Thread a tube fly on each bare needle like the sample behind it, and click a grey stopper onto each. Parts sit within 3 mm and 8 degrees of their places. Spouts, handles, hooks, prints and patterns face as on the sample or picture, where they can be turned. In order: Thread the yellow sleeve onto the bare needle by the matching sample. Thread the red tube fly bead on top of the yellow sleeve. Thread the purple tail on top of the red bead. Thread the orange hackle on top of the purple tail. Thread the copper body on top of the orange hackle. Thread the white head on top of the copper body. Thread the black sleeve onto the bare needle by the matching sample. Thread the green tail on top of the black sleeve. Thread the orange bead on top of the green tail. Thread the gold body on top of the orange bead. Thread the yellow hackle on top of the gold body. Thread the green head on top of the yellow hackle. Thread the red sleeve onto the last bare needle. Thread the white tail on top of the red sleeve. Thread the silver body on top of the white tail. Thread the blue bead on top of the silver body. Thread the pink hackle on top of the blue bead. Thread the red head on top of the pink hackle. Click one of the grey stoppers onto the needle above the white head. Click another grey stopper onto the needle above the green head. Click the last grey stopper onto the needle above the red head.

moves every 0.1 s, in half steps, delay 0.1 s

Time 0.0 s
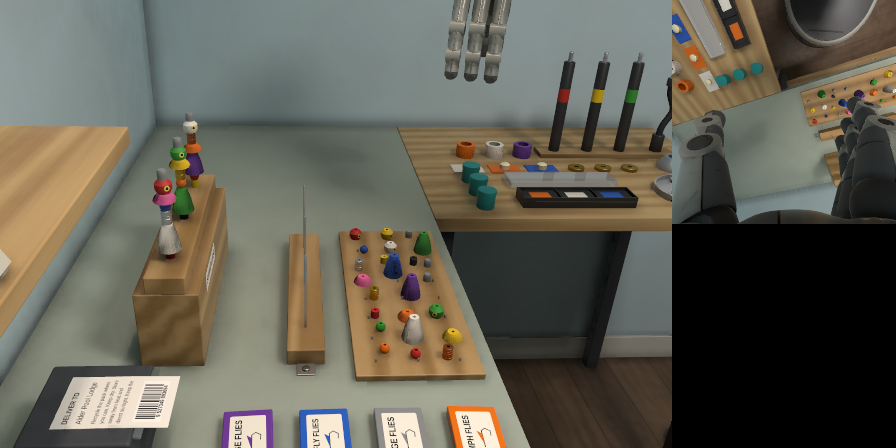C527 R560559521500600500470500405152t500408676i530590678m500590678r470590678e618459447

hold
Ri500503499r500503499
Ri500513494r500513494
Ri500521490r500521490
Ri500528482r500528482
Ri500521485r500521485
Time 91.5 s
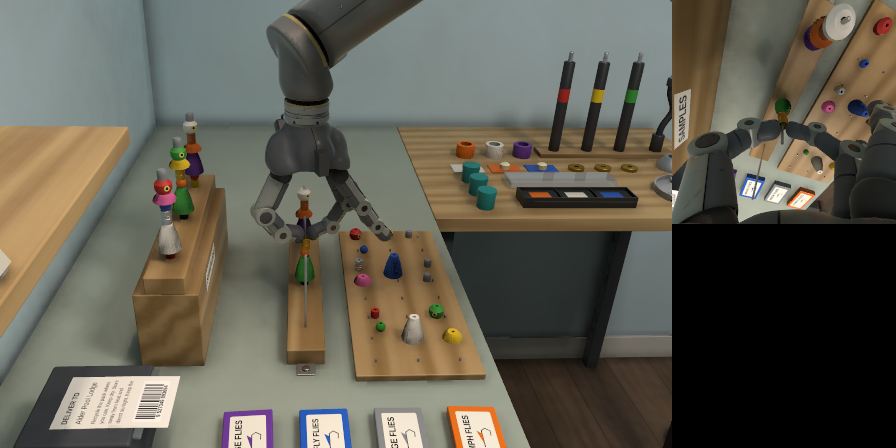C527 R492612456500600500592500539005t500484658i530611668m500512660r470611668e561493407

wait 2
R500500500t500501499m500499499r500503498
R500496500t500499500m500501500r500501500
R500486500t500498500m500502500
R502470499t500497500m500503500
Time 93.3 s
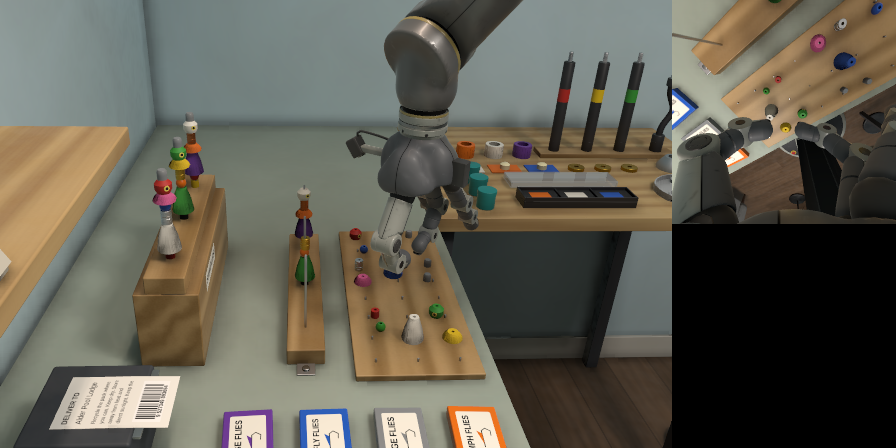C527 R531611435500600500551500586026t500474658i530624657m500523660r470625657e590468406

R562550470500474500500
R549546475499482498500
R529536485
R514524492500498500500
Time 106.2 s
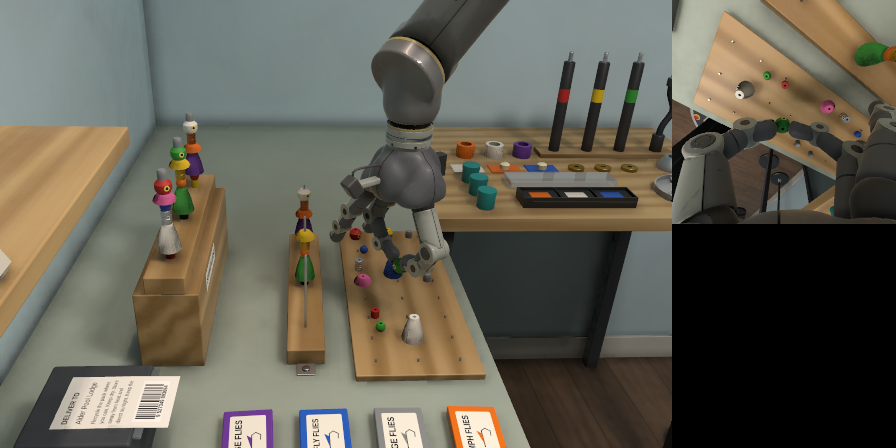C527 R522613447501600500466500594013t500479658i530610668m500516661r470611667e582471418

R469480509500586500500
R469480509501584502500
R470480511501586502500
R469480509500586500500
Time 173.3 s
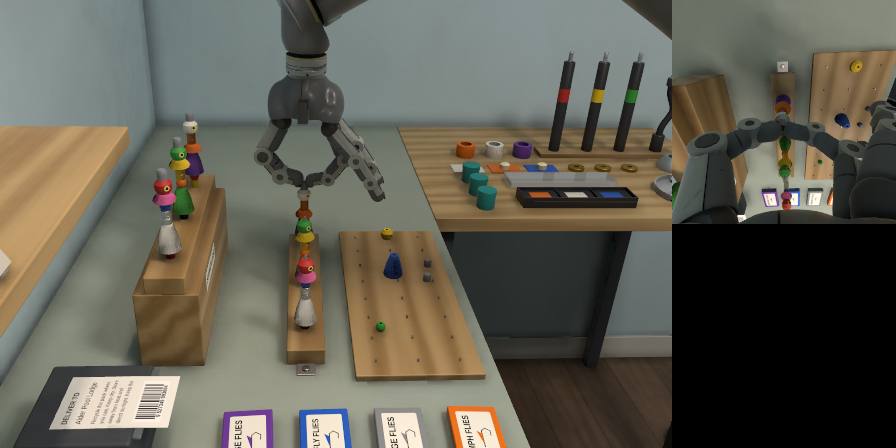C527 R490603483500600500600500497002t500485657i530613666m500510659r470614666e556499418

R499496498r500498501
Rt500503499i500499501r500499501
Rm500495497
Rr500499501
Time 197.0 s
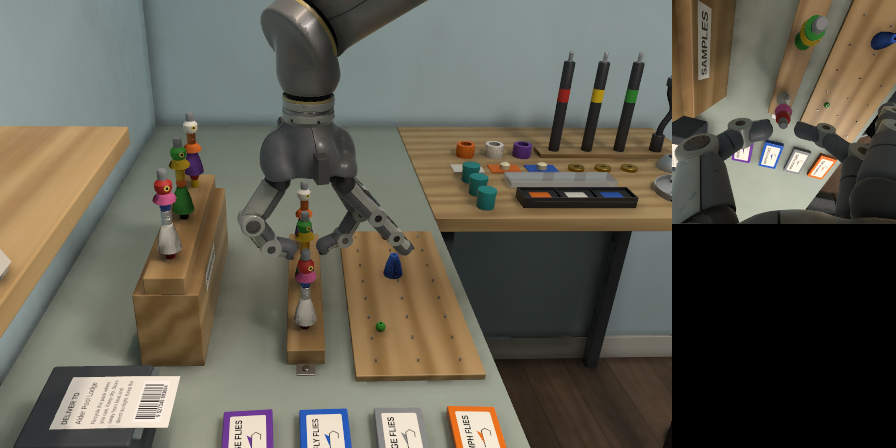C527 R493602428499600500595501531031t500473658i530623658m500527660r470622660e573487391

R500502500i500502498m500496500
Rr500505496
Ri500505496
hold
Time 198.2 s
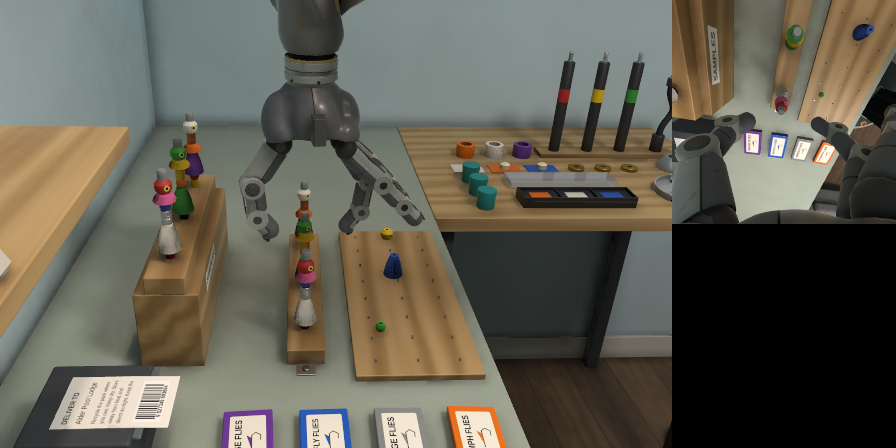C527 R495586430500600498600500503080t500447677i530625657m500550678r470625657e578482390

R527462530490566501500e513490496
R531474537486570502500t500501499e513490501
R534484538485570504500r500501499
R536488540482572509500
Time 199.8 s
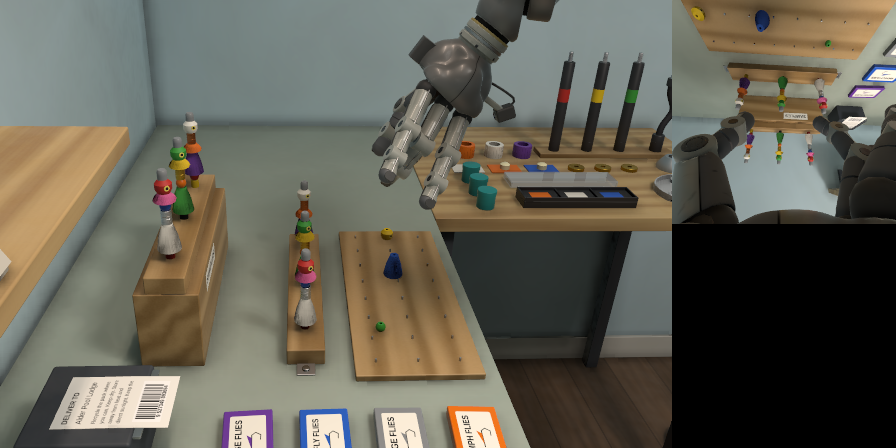C527 R520579457443582497505500400080t500448676i530625657m500550678r470623658e603468389

hold
hold
hold
hold
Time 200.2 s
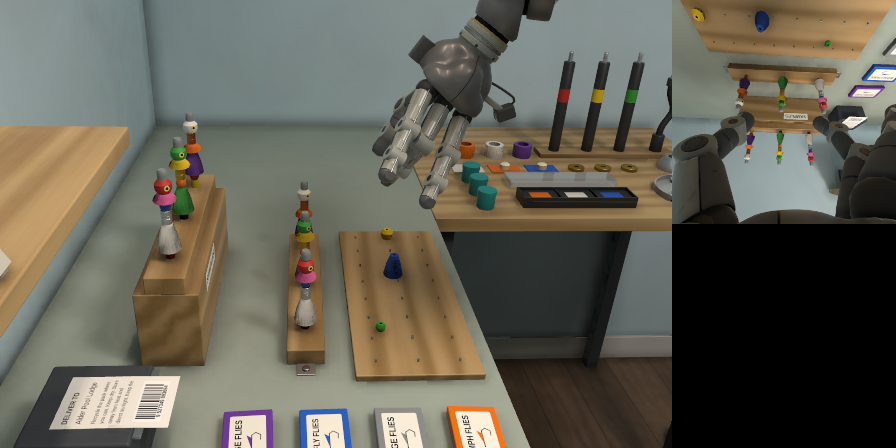C527 R520579457443582497505500400080t500448676i530625657m500550678r470623658e603468389

hold
hold
hold
hold
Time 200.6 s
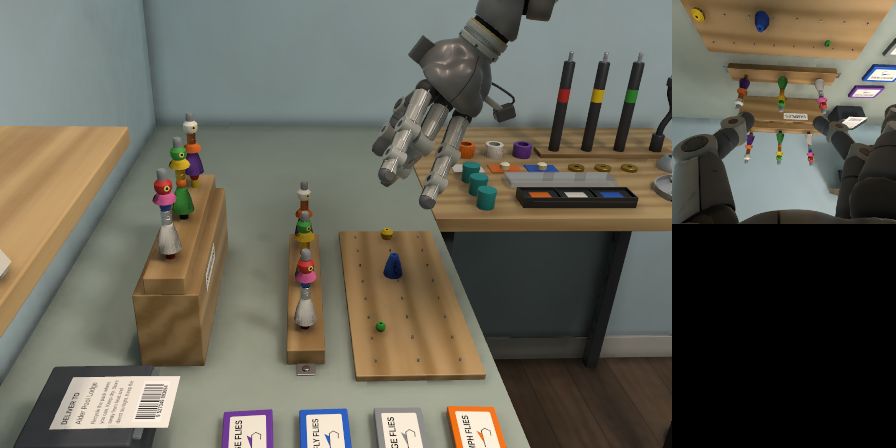C527 R520579457443582497505500400080t500448676i530625657m500550678r470623658e603468389

done
